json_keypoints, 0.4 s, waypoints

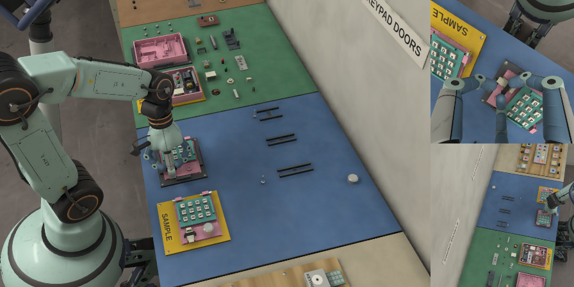R 234 39 34, 0 -24 -97, 0 97 -24, 25, tips 0 -18 130, 20 8 132, -19 8 132. Base. Camera 239 -706 936, 10 66 -74, 97 -22 -6
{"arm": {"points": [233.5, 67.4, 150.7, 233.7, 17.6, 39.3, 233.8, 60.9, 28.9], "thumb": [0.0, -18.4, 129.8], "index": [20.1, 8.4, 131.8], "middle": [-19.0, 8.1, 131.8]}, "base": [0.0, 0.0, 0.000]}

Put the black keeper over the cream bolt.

{"arm": {"points": [234.4, 66.0, 147.5, 235.4, 25.4, 33.6, 234.8, 54.7, 27.1], "thumb": [0.0, -17.8, 130.3], "index": [13.5, 7.2, 128.6], "middle": [-12.5, 7.0, 128.7]}, "base": [-0.2, 0.2, 0.000]}
